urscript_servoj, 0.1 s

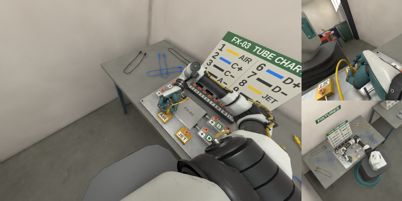R joints 10 66 115 134 -93 -11, 285 -238 53, -76 40 -52, 45 89 3, 5, tips 20 32 107, 19 59 108, 7 46 62, -10 43 56, -22 42 51. Torso joints 207. Base. Head -27 48. Camera 141 -41 486, 46 -30 -84, -45 -89 7
servoj([0.1757, 1.1433, 2.0107, 2.3411, -1.6160, -0.1916])
rq_move(242)
set_thumb([0.020, 0.032, 0.107])
set_index([0.019, 0.059, 0.108])
set_middle([0.007, 0.046, 0.062])
set_ring([-0.010, 0.043, 0.056])
set_little([-0.022, 0.042, 0.051])
set_torso([0.207])
set_base([0.000, 0.000, 0.0000])
set_head([-0.4687, 0.8382])

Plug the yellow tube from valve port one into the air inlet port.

servoj([0.1970, 1.1445, 2.0055, 2.3511, -1.6259, -0.1769])
rq_move(218)
set_thumb([0.019, 0.026, 0.107])
set_index([0.018, 0.066, 0.107])
set_middle([0.007, 0.044, 0.068])
set_ring([-0.010, 0.041, 0.060])
set_little([-0.021, 0.041, 0.054])
set_base([0.000, 0.000, 0.0003])
